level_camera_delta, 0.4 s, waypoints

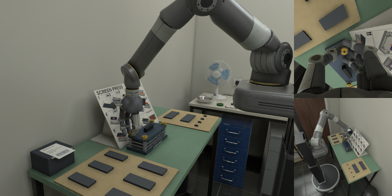R -64 386 900, -2 100 4, -49 -5 87, 18, tips 0 -17 175, 30 8 174, 0 24 179, -30 8 175. Base. Camera 481, 0 24 97, 100 -2 0

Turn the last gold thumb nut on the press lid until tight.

R497499502500576500486t500518493i500498500m500481494r500499500 B500500500
